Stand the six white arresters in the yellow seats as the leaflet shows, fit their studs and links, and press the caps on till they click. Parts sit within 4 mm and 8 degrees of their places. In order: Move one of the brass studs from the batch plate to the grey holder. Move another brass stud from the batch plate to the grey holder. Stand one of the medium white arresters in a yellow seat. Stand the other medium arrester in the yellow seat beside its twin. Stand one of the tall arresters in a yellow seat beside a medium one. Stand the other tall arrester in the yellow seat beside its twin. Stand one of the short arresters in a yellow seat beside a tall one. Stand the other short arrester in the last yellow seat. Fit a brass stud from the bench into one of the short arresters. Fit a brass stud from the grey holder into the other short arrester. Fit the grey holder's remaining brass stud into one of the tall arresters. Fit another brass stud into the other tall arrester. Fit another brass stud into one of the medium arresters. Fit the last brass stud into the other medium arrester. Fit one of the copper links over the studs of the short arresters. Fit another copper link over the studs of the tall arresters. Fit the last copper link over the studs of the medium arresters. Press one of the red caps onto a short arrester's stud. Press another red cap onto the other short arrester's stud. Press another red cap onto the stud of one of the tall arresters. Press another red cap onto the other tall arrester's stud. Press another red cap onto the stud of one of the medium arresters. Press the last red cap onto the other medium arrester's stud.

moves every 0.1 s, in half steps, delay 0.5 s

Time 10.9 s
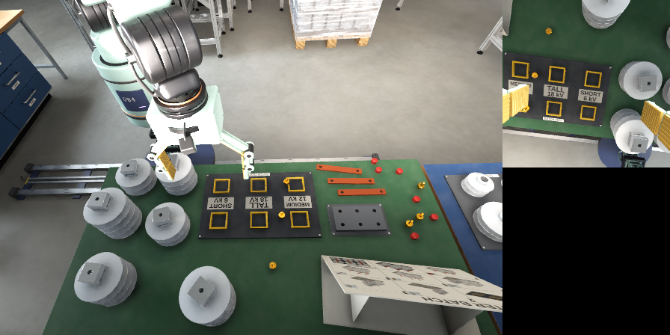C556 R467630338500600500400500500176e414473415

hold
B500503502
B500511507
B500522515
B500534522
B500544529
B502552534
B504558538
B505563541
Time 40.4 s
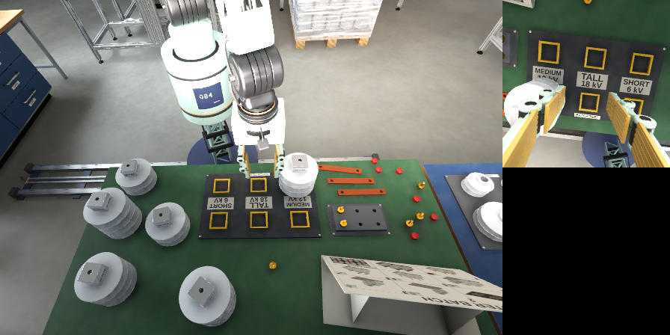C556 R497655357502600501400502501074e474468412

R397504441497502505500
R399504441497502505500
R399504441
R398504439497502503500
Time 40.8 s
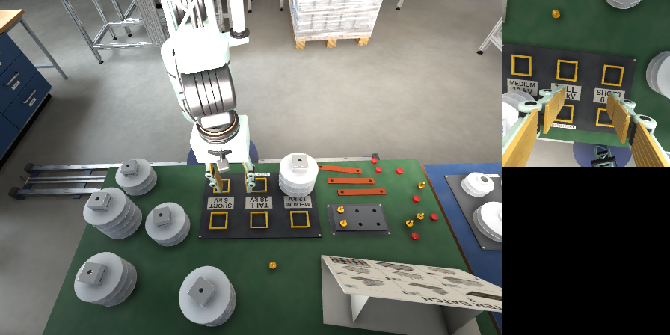C556 R476656345502600501400502503074e460470405

R398504439
R399504441499502504500
R399506441499502504500
R399504441
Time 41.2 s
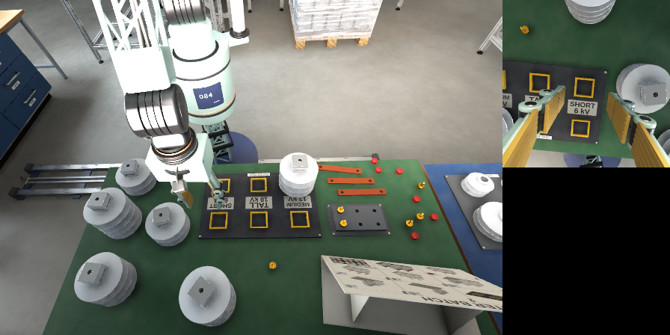C556 R455656333501600501400501504074e447473398

R399502441497502503500
R398506439497504503500
R398506439
R398504439
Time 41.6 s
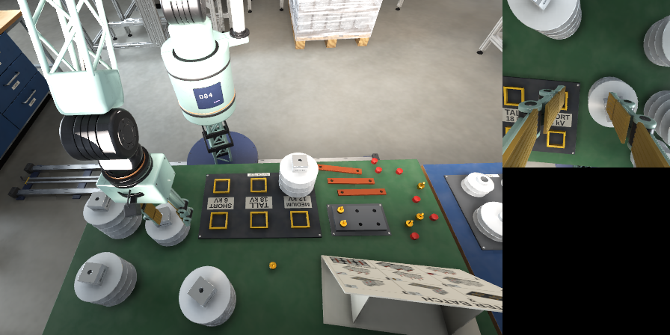C556 R434656320501600501400501505074e434478392

R401504440
R401506444497502505500
R408510445
R424512453497502503500
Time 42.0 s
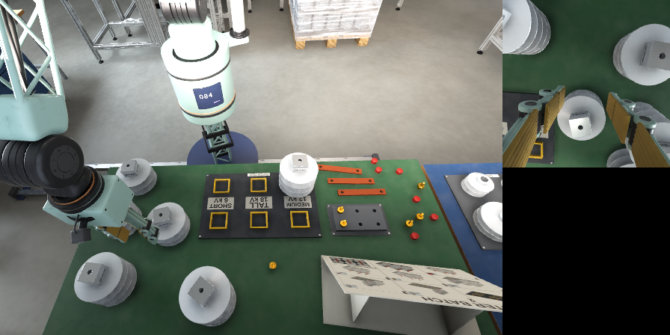C556 R413657308502600501400501507074e421484387

R441514464
R462514478
R481514488
hold
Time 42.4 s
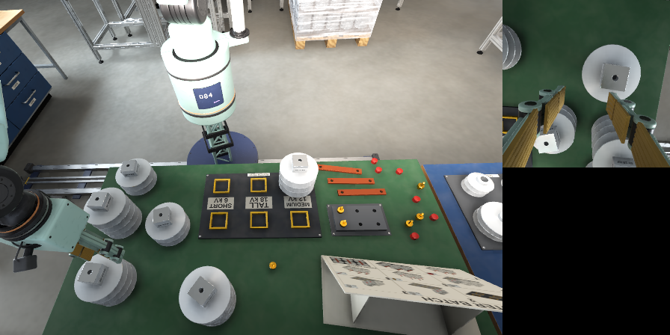C556 R393658296501600501400501508074e409492381

R498504498
hold
hold
R502530500500502500500
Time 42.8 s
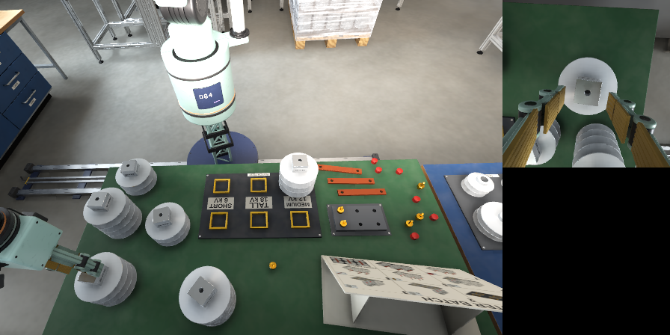C556 R382660289501600501400501508074e402499377

R502556500
R502566500
R502546502
R500522500
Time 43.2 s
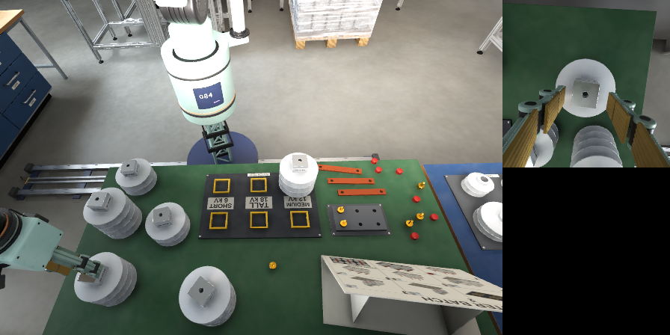C556 R381661289500600500400500508074e402500376

R500510500
hold
hold
R500500500500500500460
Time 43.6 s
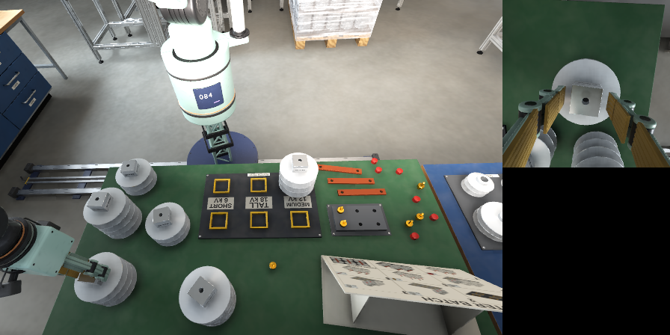C556 R382671289500600501400500509074e401505373

R500500500500500500460
R500500500500500500460
hold
hold
